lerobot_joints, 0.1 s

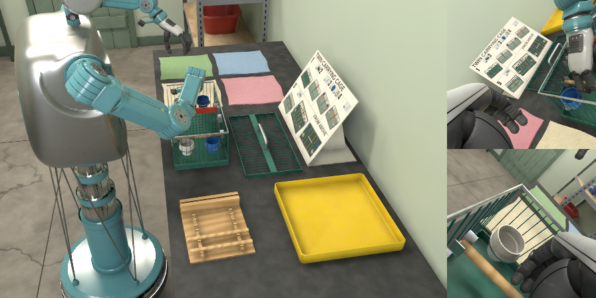R joints 51 -1 -63 74 51 -62 -22, 440 131 886, 4 0 -100, 18 98 0, 20, tips 15 29 124, 21 64 125, 4 65 125. L joints 66 85 -66 114 94 -46 -13, 446 340 1043, 7 -5 -100, -78 62 -9, 56, tips 15 -12 125, 21 -82 126, 4 -82 126. Torso joints 363. Base. Camera 26 -1385 1855, 27 75 -60, 94 -34 -1
{"right_j1.pos": 51.2, "right_j2.pos": -1.3, "right_j3.pos": -63.2, "right_j4.pos": 74.1, "right_j5.pos": 51.2, "right_j6.pos": -62.4, "right_j7.pos": -21.7, "right_grip.pos": 21, "right_thumb_x.pos": 14.7, "right_thumb_y.pos": 28.9, "right_thumb_z.pos": 123.9, "right_index_x.pos": 21.0, "right_index_y.pos": 63.8, "right_index_z.pos": 125.2, "right_middle_x.pos": 3.6, "right_middle_y.pos": 64.7, "right_middle_z.pos": 125.2, "left_j1.pos": 66.4, "left_j2.pos": 84.5, "left_j3.pos": -66.3, "left_j4.pos": 114.3, "left_j5.pos": 94.3, "left_j6.pos": -45.5, "left_j7.pos": -13.2, "left_grip.pos": 58, "left_thumb_x.pos": 14.7, "left_thumb_y.pos": -11.5, "left_thumb_z.pos": 124.8, "left_index_x.pos": 21.1, "left_index_y.pos": -81.9, "left_index_z.pos": 125.6, "left_middle_x.pos": 3.8, "left_middle_y.pos": -82.1, "left_middle_z.pos": 125.9, "t1.pos": 363.0, "forward.pos": 0.0, "left.pos": 0.0, "turn_left.pos": 0.0}

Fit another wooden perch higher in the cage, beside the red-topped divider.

{"right_j1.pos": 51.6, "right_j2.pos": -1.2, "right_j3.pos": -63.0, "right_j4.pos": 74.8, "right_j5.pos": 51.2, "right_j6.pos": -63.0, "right_j7.pos": -21.2, "right_grip.pos": 25, "right_thumb_x.pos": 14.7, "right_thumb_y.pos": 25.9, "right_thumb_z.pos": 123.9, "right_index_x.pos": 21.0, "right_index_y.pos": 66.8, "right_index_z.pos": 125.2, "right_middle_x.pos": 3.6, "right_middle_y.pos": 67.7, "right_middle_z.pos": 125.2, "left_j1.pos": 66.4, "left_j2.pos": 84.5, "left_j3.pos": -66.3, "left_j4.pos": 114.3, "left_j5.pos": 94.3, "left_j6.pos": -45.5, "left_j7.pos": -13.1, "left_grip.pos": 58, "left_thumb_x.pos": 14.6, "left_thumb_y.pos": -11.7, "left_thumb_z.pos": 124.8, "left_index_x.pos": 21.1, "left_index_y.pos": -82.2, "left_index_z.pos": 125.6, "left_middle_x.pos": 3.8, "left_middle_y.pos": -82.2, "left_middle_z.pos": 125.9, "t1.pos": 363.0, "forward.pos": 0.0, "left.pos": 0.0, "turn_left.pos": 0.0}
